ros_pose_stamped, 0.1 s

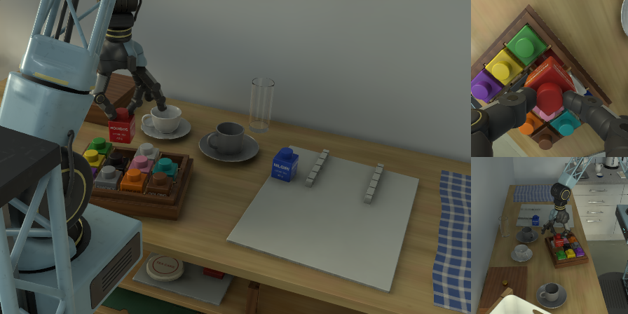R 578 184 183, 0 0 -100, 88 -47 0, 26, tips 0 -25 175, 30 95 176, 0 23 177, -30 95 176. Base. Camera -494 -529 849, 79 31 -53, 40 -91 7
pose: {position: {x: 0.5776, y: 0.1837, z: 0.1835}, orientation: {x: 0.857, y: 0.515, z: 0.001, w: 0.002}}
gripper: {position: 0.0256}
thumb: {thumb_x: 0.0000, thumb_y: -0.0254, thumb_z: 0.1753}
index: {index_x: 0.0303, index_y: 0.0952, index_z: 0.1757}
middle: {middle_x: 0.0000, middle_y: 0.0234, middle_z: 0.1773}
ring: {ring_x: -0.0303, ring_y: 0.0948, ring_z: 0.1761}
base: {forward: 0.0000, left: 0.0000, turn_left: 0.000}

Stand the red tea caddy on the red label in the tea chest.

pose: {position: {x: 0.5771, y: 0.1833, z: 0.1763}, orientation: {x: 0.855, y: 0.518, z: -0.003, w: 0.000}}
gripper: {position: 0.0106}
thumb: {thumb_x: 0.0000, thumb_y: -0.0145, thumb_z: 0.1717}
index: {index_x: 0.0303, index_y: 0.0951, index_z: 0.1756}
middle: {middle_x: 0.0000, middle_y: 0.0084, middle_z: 0.1717}
ring: {ring_x: -0.0303, ring_y: 0.0949, ring_z: 0.1761}
